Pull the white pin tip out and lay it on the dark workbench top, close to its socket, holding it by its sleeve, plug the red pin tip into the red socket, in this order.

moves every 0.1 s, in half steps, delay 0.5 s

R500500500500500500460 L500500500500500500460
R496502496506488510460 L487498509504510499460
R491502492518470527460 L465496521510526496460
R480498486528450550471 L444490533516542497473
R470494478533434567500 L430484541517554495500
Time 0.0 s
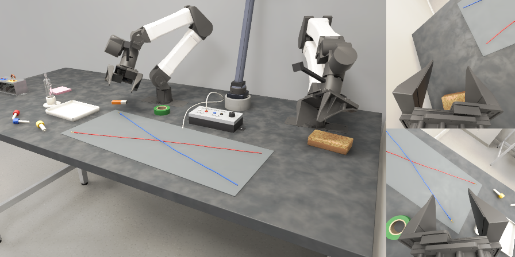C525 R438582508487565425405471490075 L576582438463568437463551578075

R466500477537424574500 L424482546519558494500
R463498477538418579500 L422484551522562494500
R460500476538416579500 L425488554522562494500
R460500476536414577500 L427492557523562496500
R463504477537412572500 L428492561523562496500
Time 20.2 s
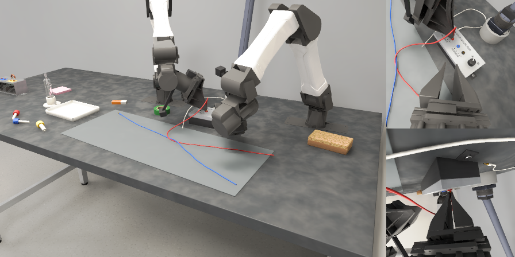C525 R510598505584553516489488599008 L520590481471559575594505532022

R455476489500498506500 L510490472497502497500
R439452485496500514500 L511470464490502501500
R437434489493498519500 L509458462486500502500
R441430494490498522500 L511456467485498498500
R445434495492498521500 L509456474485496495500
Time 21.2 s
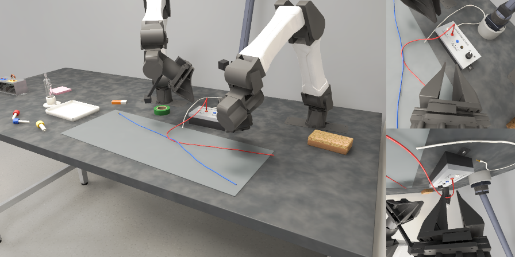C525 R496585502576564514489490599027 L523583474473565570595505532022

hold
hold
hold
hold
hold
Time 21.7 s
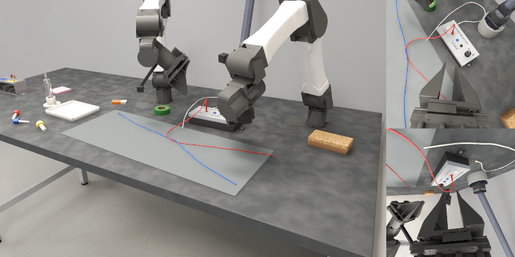C525 R493581502572568515489490599027 L523581473473568568595505532022

hold
hold
hold
hold
hold
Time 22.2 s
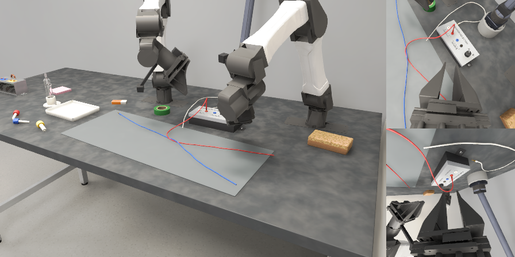C525 R493581502572568515489490599027 L523581473473568568595505532022

hold
hold
hold
hold
hold
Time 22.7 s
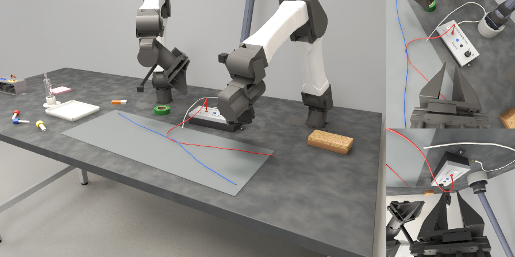C525 R493581502572568515489490599027 L523581473473568568595505532022

hold
hold
hold
hold
hold
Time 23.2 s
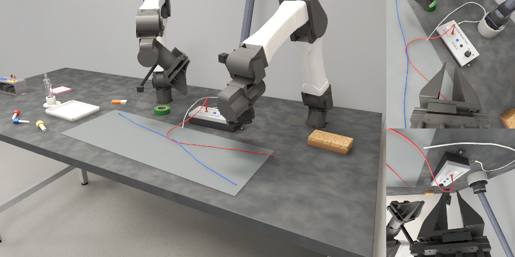C525 R493581502572568515489490599027 L523581473473568568595505532022

hold
hold
hold
hold
hold
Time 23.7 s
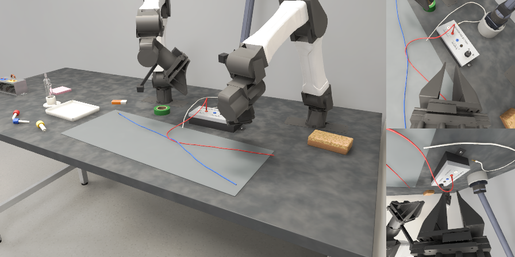C525 R493581502572568515489490599027 L523581473473568568595505532022

done
